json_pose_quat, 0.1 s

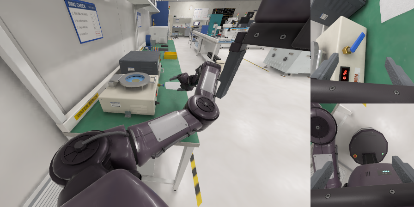R 303 58 394, 0 0 -100, 0 -100 0, 110. L 648 503 135, -4 86 -50, 43 -44 -79, 88. Camera 111 68 489, 50 61 -61, 77 -64 0
{"right": {"position": [0.303, 0.058, 0.394], "rotation": [0.001, 1.000, 0.000, -0.001], "gripper": 0.110}, "left": {"position": [0.648, 0.503, 0.135], "rotation": [0.489, -0.844, -0.199, -0.095], "gripper": 0.088}}

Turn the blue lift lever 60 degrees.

{"done": true}
